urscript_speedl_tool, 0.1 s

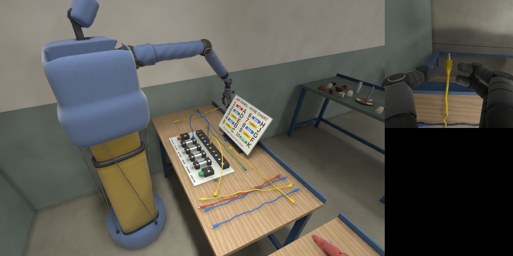R 330 954 1771, 0 100 -1, 39 -1 -92, 31, tips 0 -27 158, 15 26 160, -15 26 160. Base. Camera 1847, -1 57 82, 100 2 0

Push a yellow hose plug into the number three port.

speedl(in_tool([0.000, 0.000, 0.000, 0.00, 0.00, 0.00]), a=5)
rq_move(204)
set_thumb([0.000, 0.000, 0.000])
set_index([0.000, 0.000, 0.000])
set_middle([0.000, 0.000, 0.000])
set_base([0.000, 0.000, 0.00])
